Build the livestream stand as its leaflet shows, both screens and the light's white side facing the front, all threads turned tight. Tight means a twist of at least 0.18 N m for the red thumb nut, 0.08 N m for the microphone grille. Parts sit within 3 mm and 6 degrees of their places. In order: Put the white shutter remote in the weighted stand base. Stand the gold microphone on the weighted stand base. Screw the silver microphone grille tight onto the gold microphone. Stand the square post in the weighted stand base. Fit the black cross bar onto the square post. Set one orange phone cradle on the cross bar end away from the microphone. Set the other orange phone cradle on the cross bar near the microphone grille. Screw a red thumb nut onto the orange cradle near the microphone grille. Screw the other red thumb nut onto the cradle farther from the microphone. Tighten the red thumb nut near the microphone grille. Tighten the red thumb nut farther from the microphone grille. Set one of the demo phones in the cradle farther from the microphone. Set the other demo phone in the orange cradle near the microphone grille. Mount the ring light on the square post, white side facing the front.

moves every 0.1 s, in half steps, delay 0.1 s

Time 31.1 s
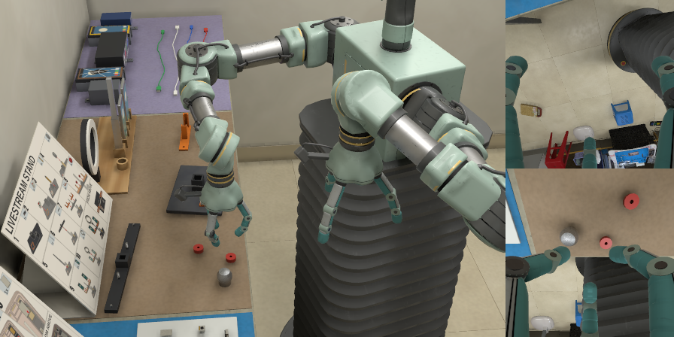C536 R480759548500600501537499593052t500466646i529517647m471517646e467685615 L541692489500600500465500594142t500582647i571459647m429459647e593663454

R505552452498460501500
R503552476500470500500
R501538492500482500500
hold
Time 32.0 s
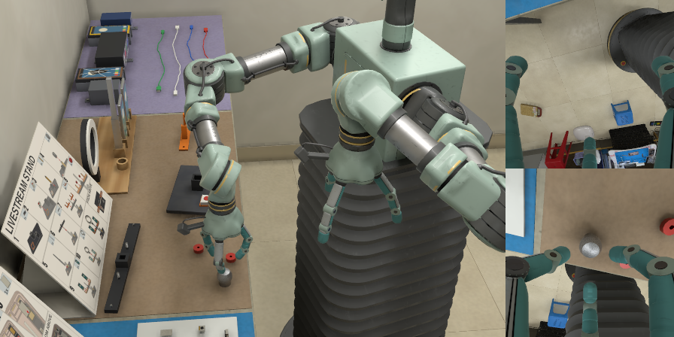C536 R481768541500600501518499598052t500466646i529517647m471517646e470691608 L541692489500600500465500594142t500582647i571459647m429459647e593663454

hold
R501496504
R499496506
hold
R501498504
hold
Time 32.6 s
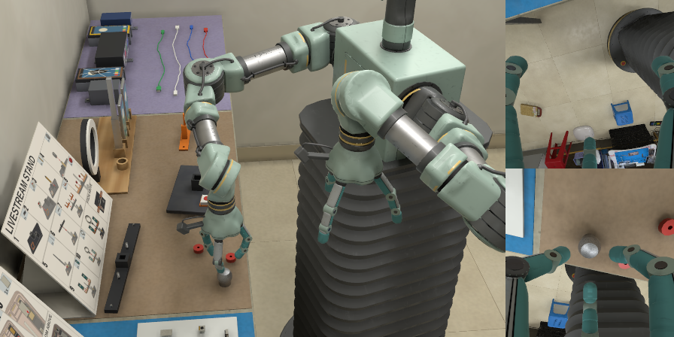C536 R481768542500600501518499598052t500466646i529517647m471517646e470690609 L541692489500600500465500594142t500582647i571459647m429459647e593663454

hold
R501508502498500501500
R500520500
R500536500
R500544500
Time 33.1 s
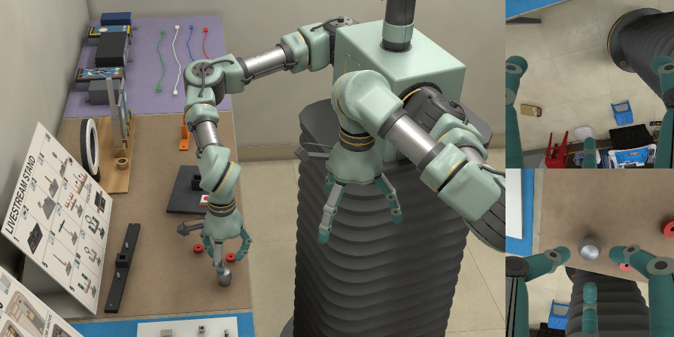C536 R480771541500600500518500598052t500466646i529517647m471517646e470692609 L541692489500600500465500594142t500582647i571459647m429459647e593663454

R501548502
R502546503
R502538503
R502530503
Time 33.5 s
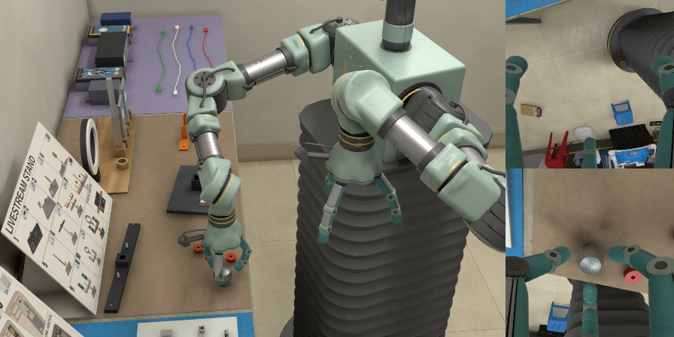C536 R480779541500600500518500598052t500466646i529517647m471517646e471698608 L541692489500600500465500594142t500582647i571459647m429459647e593663454

R502518503
hold
hold
hold
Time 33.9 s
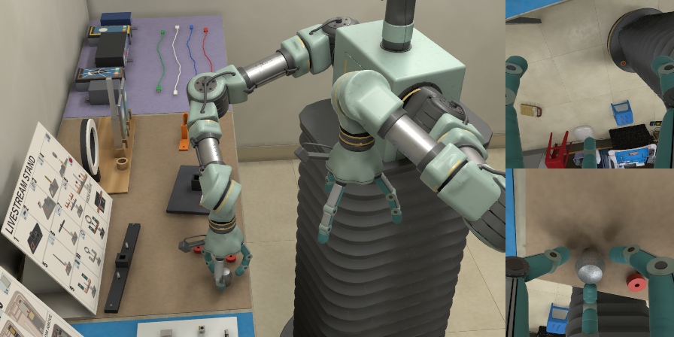C536 R481782541500600500518500598052t500466646i529517647m471517646e472700608 L541692489500600500465500594142t500582647i571459647m429459647e593663454

Rt500508500i493496500m506496500
Rt500511500i490494500m509494500
Rt500502500i498499499m501499500
Rt500508497i488493495m511493496
Rt500503500i497498500m502499500
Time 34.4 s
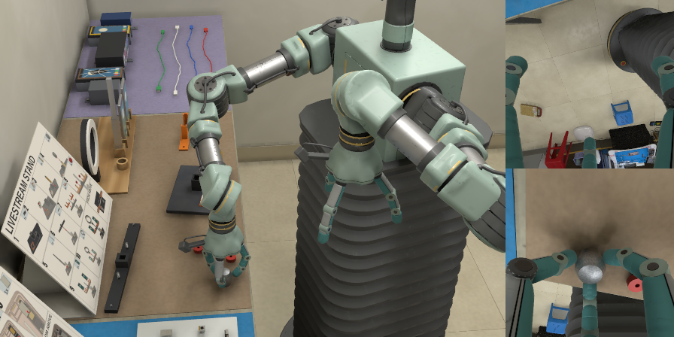C536 R481782541500600500518500598038t500473646i523513646m476514646e472700608 L541692489500600500465500594142t500582647i571459647m429459647e593663454

Rm502499501
Rt500507497i491495496m510495496
Rt500519490i475486484m525485485
R500498503t500526485i468481475m533481476
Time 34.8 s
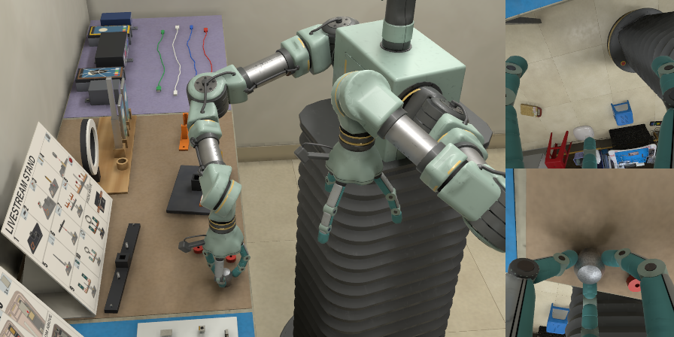C536 R481782541500600500518500598031t500477646i520511646m479512646e472700608 L541692489500600500465500594142t500582647i571459647m429459647e593663454

Ri469482477m532482477
Rt500526485i468481475m534481475
Rt500527485i468480475
hold
